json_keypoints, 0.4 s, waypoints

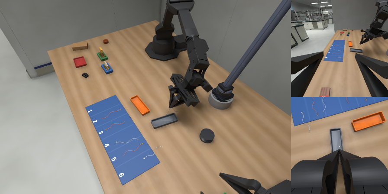R 252 -2 82, 38 -3 -92, -7 -100 0, 0. L 336 327 214, 28 -92 -28, -96 -26 -11, 66. Camera 516 382 639, -25 -62 -74, -93 38 -1
{"right": {"points": [205.6, 1.4, 193.1, 252.6, 7.8, 82.4, 251.1, -12.2, 82.4]}, "left": {"points": [301.5, 437.2, 246.9, 294.3, 315.7, 209.1, 376.7, 338.2, 218.7]}}

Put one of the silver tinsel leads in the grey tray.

{"right": {"points": [224.5, 8.8, 186.9, 273.9, 16.0, 77.4, 272.9, -3.9, 77.4]}, "left": {"points": [301.5, 437.1, 246.9, 294.3, 315.6, 209.0, 376.7, 338.2, 218.7]}}
